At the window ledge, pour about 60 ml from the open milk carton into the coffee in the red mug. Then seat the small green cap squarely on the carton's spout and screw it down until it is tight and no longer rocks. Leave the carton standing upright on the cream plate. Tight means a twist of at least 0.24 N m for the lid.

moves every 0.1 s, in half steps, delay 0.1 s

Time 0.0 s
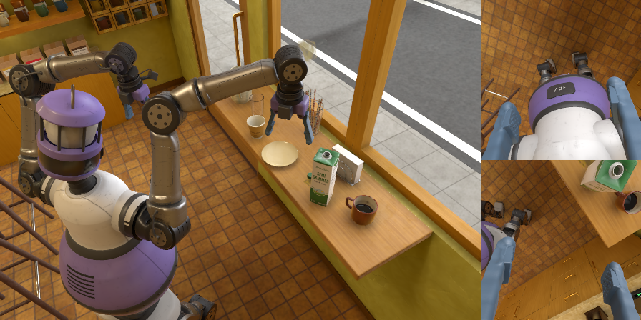C545 R519658423500600500591500459100e442625418 L407667464500600500591500460100e329628474

hold
R500494500 L500494500
R500480500e500482500 L500480500e500482500
R500466500e500464500 L500466500e500464500
R500454500e500458500 L501454498e500456500
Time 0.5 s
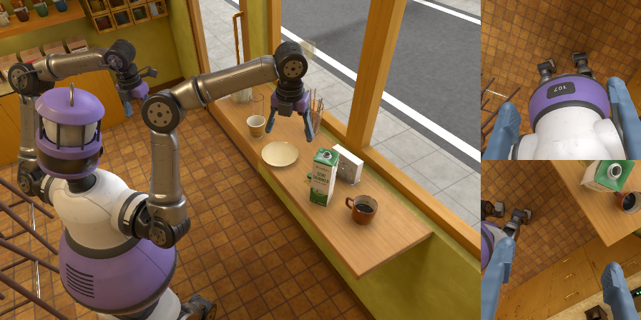C545 R519653423500600500591500459100e442621418 L407662465500600500591500460100e329624474

R500450500e503458499 L498450499e501458498
R500456500e503460499 L500456500e501458498
R500462500e500460500 L502462501e500460500
R500472500e495460502 L500472500e499462504
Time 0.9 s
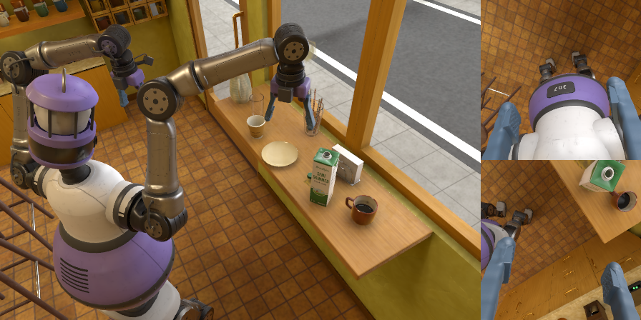C545 R519644423500600500591500459100e443614417 L407653464500600500591500460100e329617474

R500488500e495476502 L500488500e497476503
hold
hold
hold
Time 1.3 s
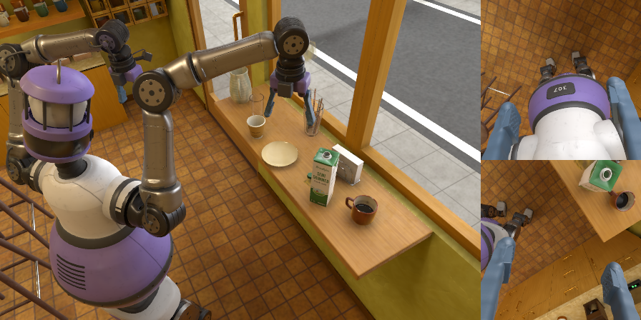C545 R519642423500600500591500459100e442609418 L407651465500600500591500460100e329612474

hold
R503510499503500499500
R508526501506502496500
R514544503514502492500
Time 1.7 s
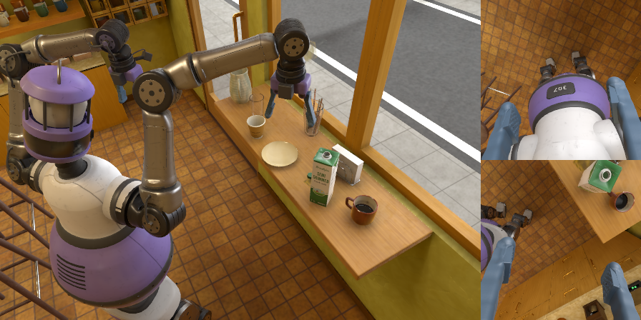C545 R520644423501600502591500459100e441609418 L407650464500600500591500460100e329612474

R518560505520502486500
R521574506525504484500e479502509
R526582505530506484500e486502508
R528588506531506482500e494498500
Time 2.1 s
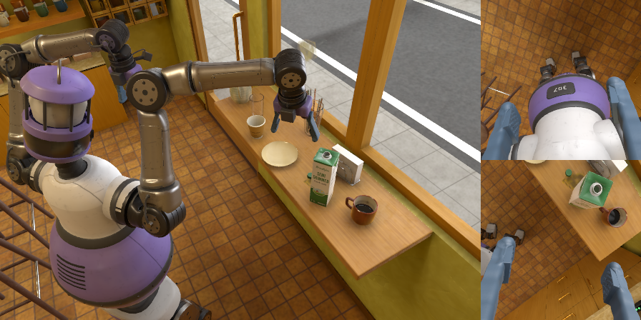C545 R524661425513597521590498456100e438609419 L407650464500600500591500460100e329612474

R528588506531504482500e502502505
R526586504531504482500e515504501
R526586504530506484500e525504501
R526586505530504484500e540506502
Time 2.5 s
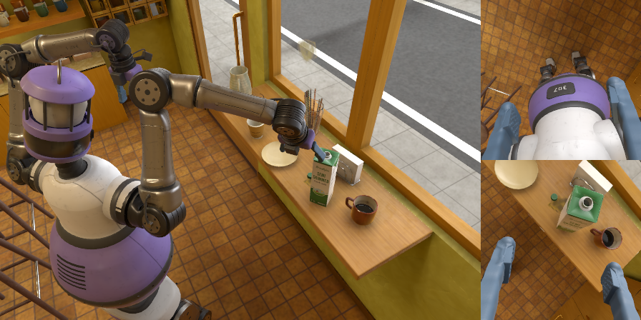C545 R530680426526587542588497452100e441610419 L407650465500600500591500460100e329612474

R528586506530504484500e555508497
R528586506530504484500e568514496
R528586506531504482500e582514482
R529582509532504482500e594516461
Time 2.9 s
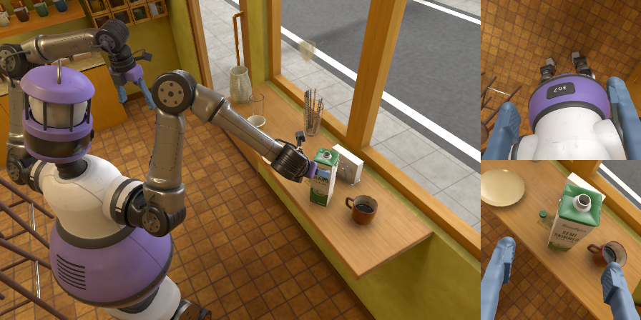C545 R537700427538571560586497449100e456612417 L407650465500600500591500460100e329612474

R529578513532504484500
R532564527527502487500
R533546538521502489500
R524528537514502492500
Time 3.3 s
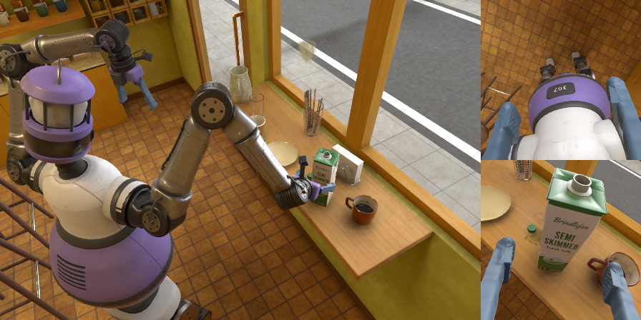C545 R543715433545553572584500446100e476620411 L407650464500600500591500460100e329612474

R516514525506500496500
R506506513
hold
hold
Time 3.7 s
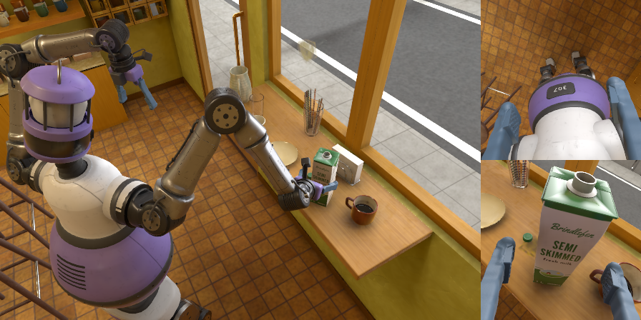C545 R545717436546550573584500446100e479622412 L407650464500600500591500460100e329612474

R500498500
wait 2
R507506509
R514514518
R524522528
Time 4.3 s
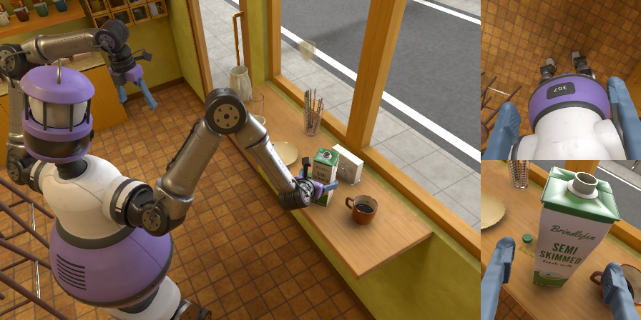C545 R547718437546550573584500446100e479623412 L407650464500600500591500460100e329612474

R529528537
R529530541e525528512
R526528540
R520522531
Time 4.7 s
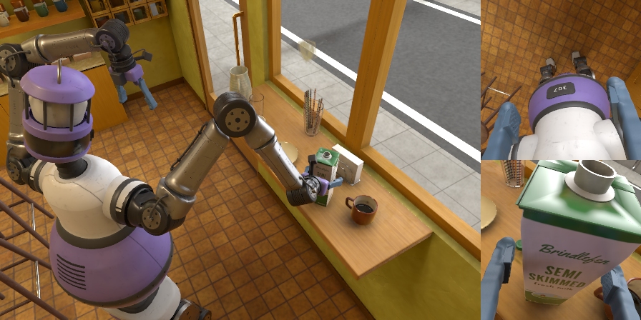C545 R553724446546550573584500446100e484628415 L407650464500600500591500460100e329612474

R513516522
R507508511
hold
hold
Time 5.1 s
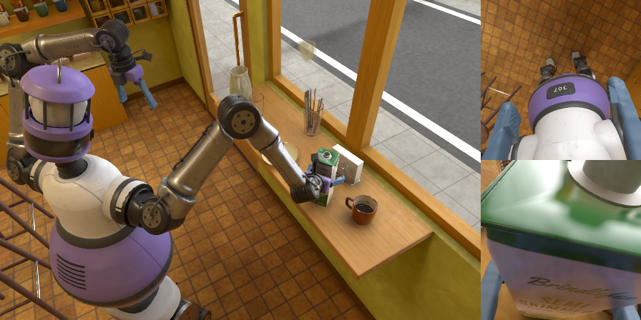C545 R555727450546550573584500446100e487632417 L407650464500600500591500460100e329612474

hold
R500498500500500500466
hold
hold
hold
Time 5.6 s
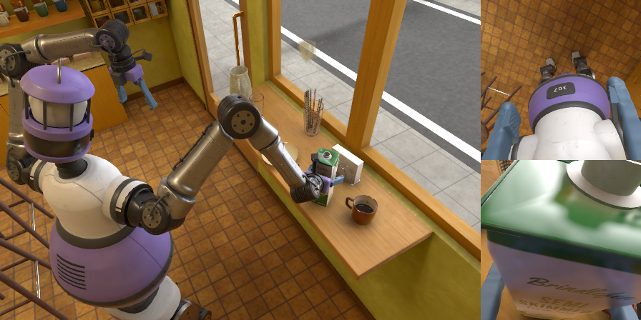C545 R555727450546550573584500446073e486632417 L407650464500600500591500460100e329612474

R500502500
hold
hold
R500502500502500501496
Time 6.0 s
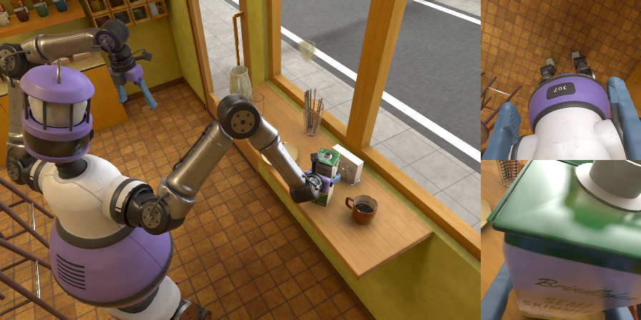C545 R555727450547550573584500446070e486632418 L407650464500600500591500460100e329612474

hold
hold
hold
hold
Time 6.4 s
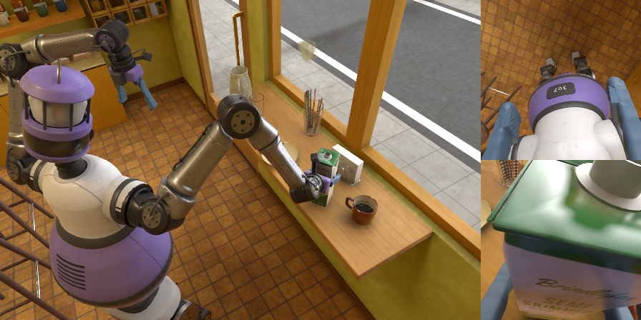C545 R555727450547550573584500446070e486632417 L407650464500600500591500460100e329612474

R500502500500500500510
R500502500500500500504
hold
hold
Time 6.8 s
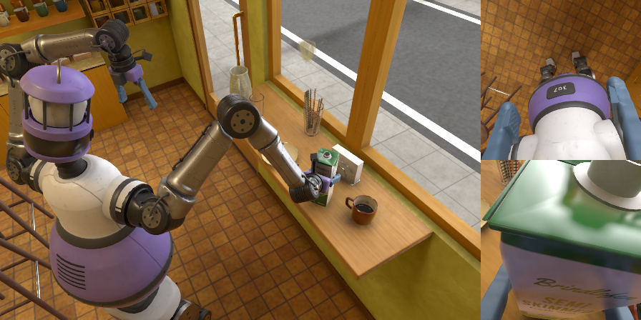C545 R555727450547550573584499446074e486632418 L407650465500600500591500460100e329612474

hold
hold
hold
R502500501502500501493
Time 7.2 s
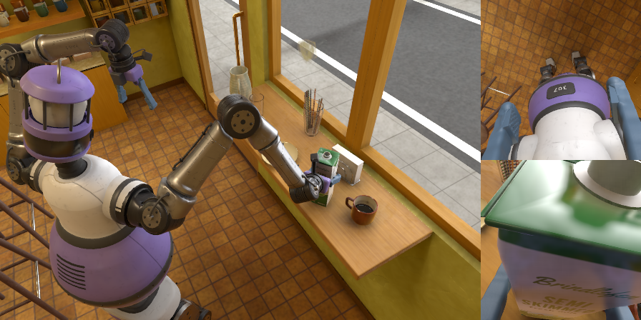C545 R555727450547550573584500446074e486632418 L407650465500600500591500460100e329612474

hold
hold
L500500500
hold
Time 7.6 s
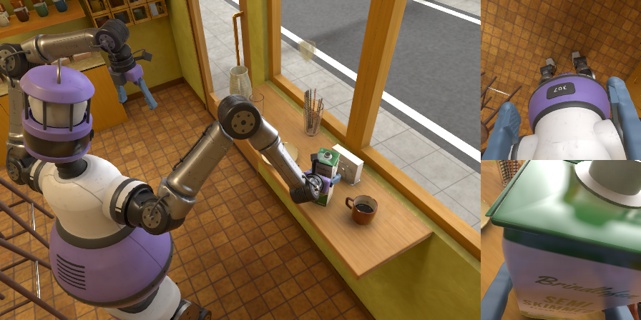C545 R555727450547550573584500446070e487632417 L407650464500600500591500460100e329612474

hold
R500500500500500500496 L505500498499500497500
L514498497496500494500
R502494501 L527494495493498489500
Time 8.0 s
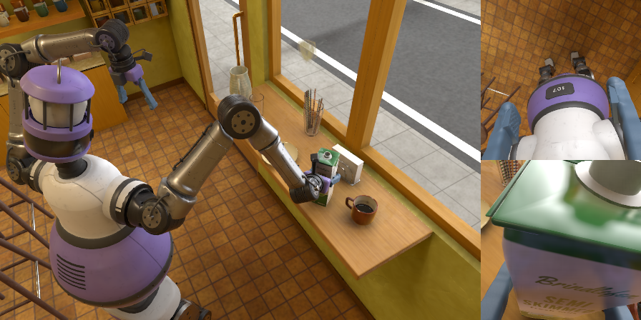C545 R555727450547550573584500446070e486632417 L408650464502600499591497460100e329612475

R502482501 L544492491489498483500
R501460498499500497500 L557490485485498477500
R498434499496500494500 L564486484484498470500
R506412489492502486500 L568484483482496468500e514510509
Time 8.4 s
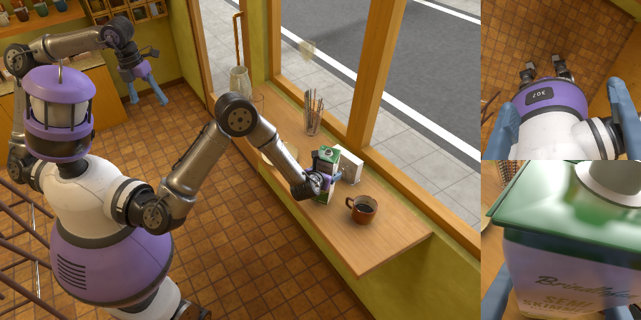C545 R556722450547550572584499446070e484630417 L419648462516598490591482462100e332614477

R518402475487504478500 L570484484482496468500e517510506
R533414453484504475500 L573484483482496468500
R548430437483504472500 L573484483482496468500
R559448428481504471500e503496493 L575484483482496468500
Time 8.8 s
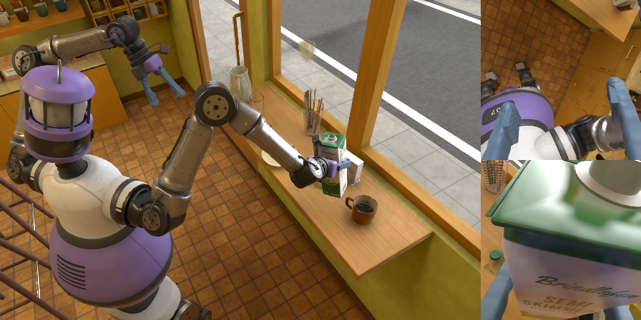C545 R563701440559549564580476445070e472620417 L437644458542588477583453470100e337618480

R565462424481506471500e519506490 L572484485482498468500
R571482424481506471500e534522494 L570482484482498469500
R576502428480506473500e550538498 L570482484482496469500
R579522438480506473500e559550501 L572484485482496468500
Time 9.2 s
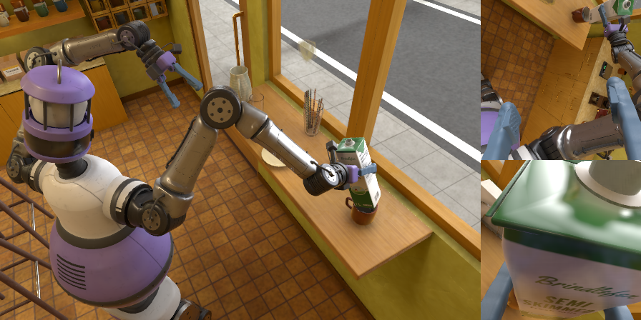C545 R579698424571544555571452448070e480625416 L453640454561572467570431480100e343622483

R579538444480506473500e563564503 L572484485482496468500
R577548450480506473500e563574503 L570482484480496467500
R575554454478506473500e561580502 L570480486480498467500
R569560460478506474500 L570480486482498468500
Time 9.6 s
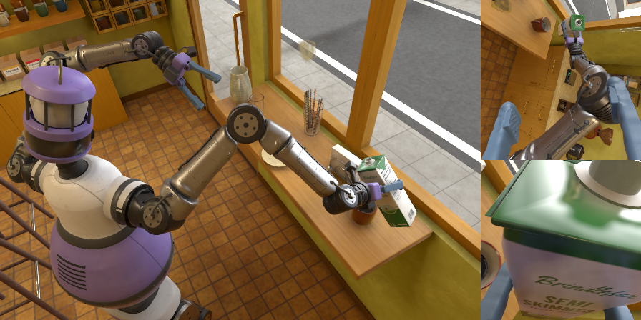C545 R597708412581536546556431455070e494640415 L470637451577549460551414493100e350629485

R558568466480506475500 L568482485482496469500
R540570474483506478500 L563482486484496470500
R518572486485504484500 L556484489485496473500
R502560494490502488500 L541486492487498478500
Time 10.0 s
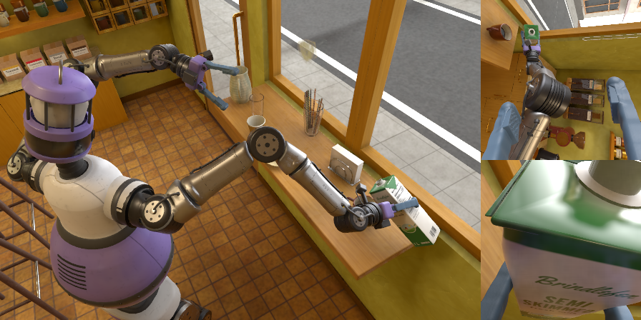C545 R607724407588528539543417463070e503659416 L485633447586526457531405505100e360637485

R496540499494502493500 L527490495492498486500
R496520500 L512494496497498492500
R496506499 L501496496
L498498499499500497500
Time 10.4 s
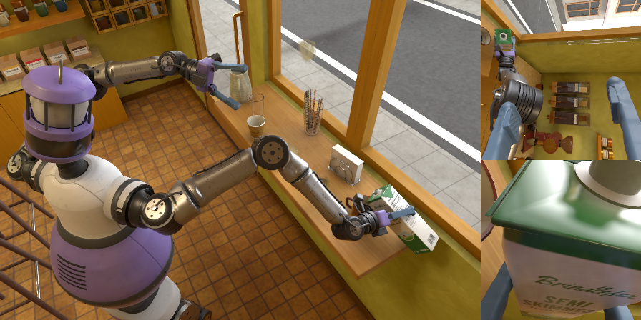C545 R607731406589527538541416465070e504664417 L489632447588518457524403509100e363640485

L497500501
hold
hold
hold
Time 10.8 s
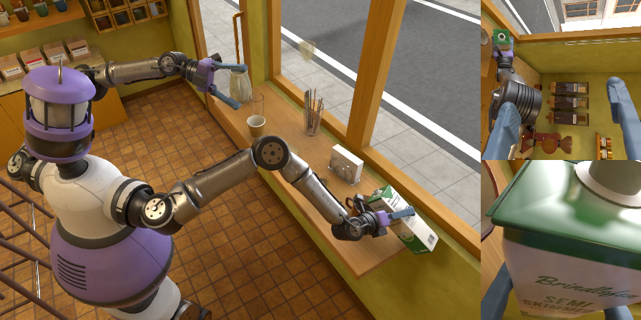C545 R607731406589527538541416465070e504664417 L489632447589517457524403510100e364641485

R497492501 L494498498
hold
R496494500 L496498500
hold
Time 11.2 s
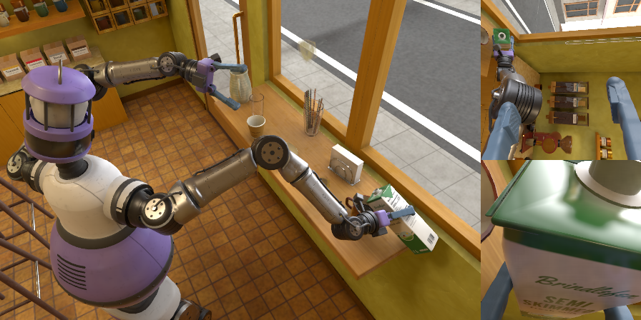C545 R606730407589527538541416465070e504664417 L489632446589517457524403510100e363641485

hold
R502506494490500488500e505514498
R505514491481500478500e516514476
R508506490479500477500e520490448
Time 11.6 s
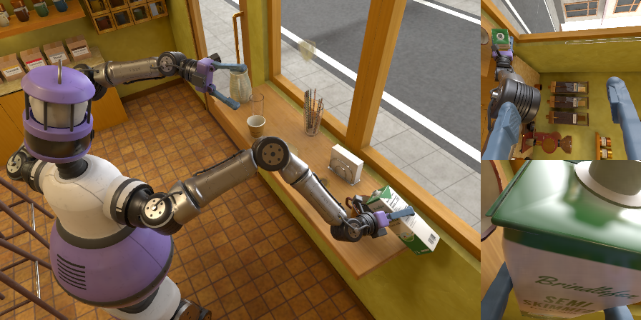C545 R607733406591522536533410471070e506666415 L489631447589517457524403510100e363640485

R507490494479500477500e517472432
R501480496479500477500e515474433
R500478500479500477500e511482442
R500480500484498481500e509494460
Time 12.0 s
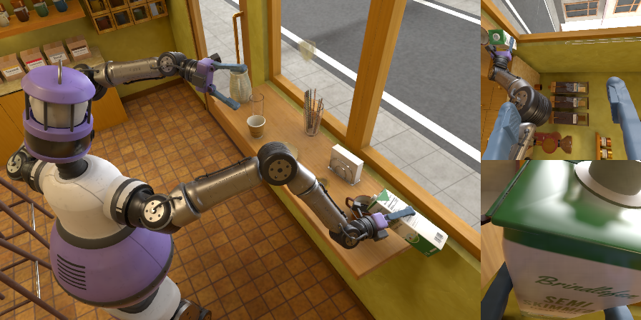C545 R608731405594513533519403483070e508662404 L489631446589517457524403510100e363640485

R500486500488498487500e505498476
Re502498488
R497492501497500497500
hold
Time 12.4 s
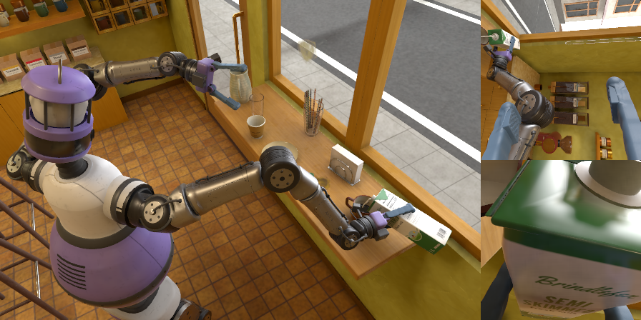C545 R609729404594508533512401490070e509660398 L489631446589517457524403510100e363640485

R498496499
hold
hold
hold
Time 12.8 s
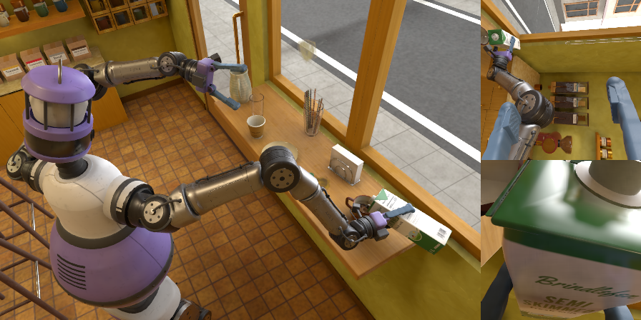C545 R609729404594508533512401490070e509660398 L489632446589517457524403510100e363640485

hold
hold
hold
hold
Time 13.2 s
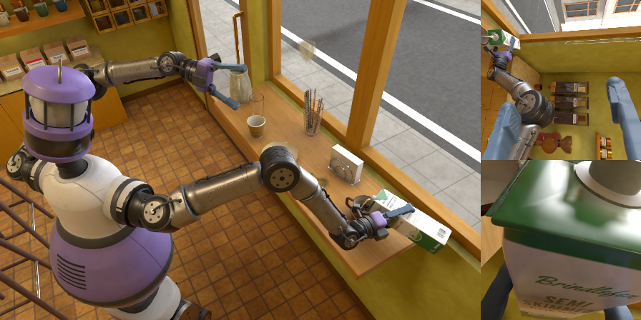C545 R609729404594508533512401490070e509660398 L489632447589517457524403510100e363640485

hold
hold
hold
hold
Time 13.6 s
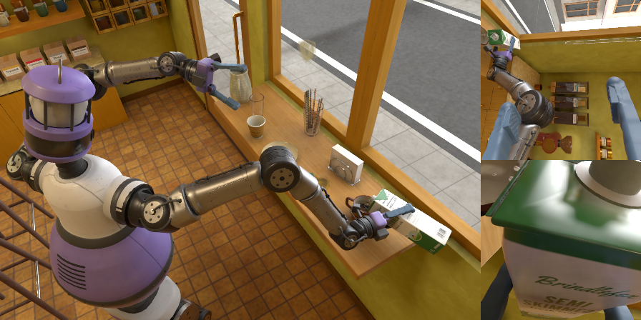C545 R609729404594508533512401490070e509660398 L489631447589517457524403510100e363640485

hold
R498492499496500494500e501500492
R498488499493500491500e503500486
R498490499494500493500e501498492
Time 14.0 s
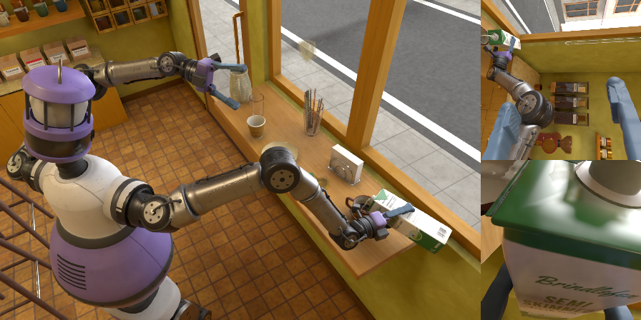C545 R609729404594506533509401492070e510660397 L489632447589517457524403510100e363640485

R498494499497500497500
hold
R499496502
hold
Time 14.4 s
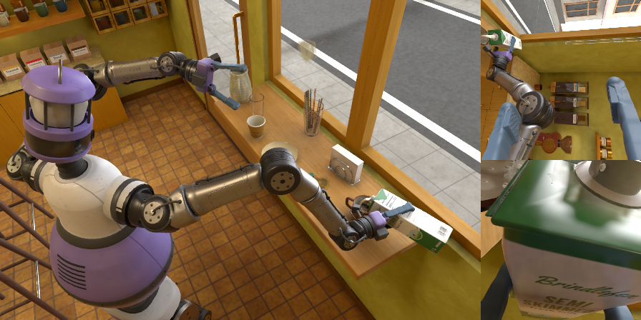C545 R609728404594505533508401494070e510660396 L489632447589517457524403510100e363640485

hold
hold
hold
R498502499506500507500
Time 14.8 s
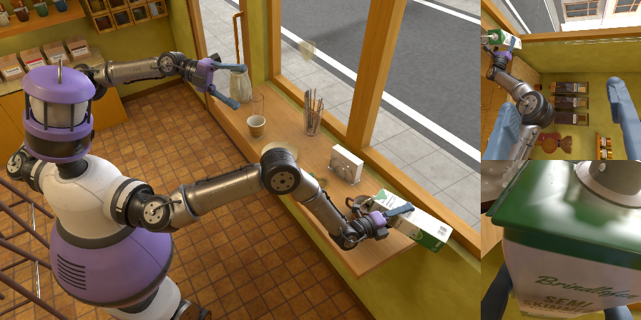C545 R609728404594505533508401494070e510660396 L489631447589517457524403510100e363640485

R496508500515500516500
R495514502519500522500
R494514504521500523500
R492508503521500523500
